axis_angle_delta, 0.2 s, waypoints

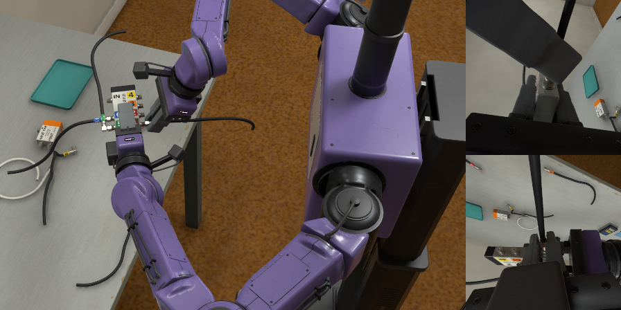R 445 17 1110, 48 2 -88, -36 92 -17, 12. L 505 3 1109, 31 -95 0, 0 -1 -100, 24. Camera 231 833 2049, 4 -63 -78, -99 -11 4

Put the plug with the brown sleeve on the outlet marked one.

right position: 0.0 0.0 0.0; gripper: 0.0
left position: -0.1 0.0 0.1; rotation: -0.98 -0.16 0.10 0.1; gripper: 0.0
